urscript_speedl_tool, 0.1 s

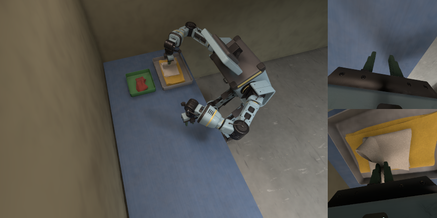R -2 1272 1337, -3 99 12, 26 12 -96, 10. L 131 1245 708, 1 100 0, 95 -1 32, 36. Base. Camera 2179, -3 83 55, 100 4 0

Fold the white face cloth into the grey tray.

speedl(in_tool([-0.012, 0.131, 0.077, 0.15, 0.06, 0.03]), a=5) # right
rq_move(245) # right
speedl(in_tool([0.000, 0.000, 0.000, 0.00, 0.00, 0.00]), a=5) # left
rq_move(171) # left
set_base([0.000, 0.000, 0.00])
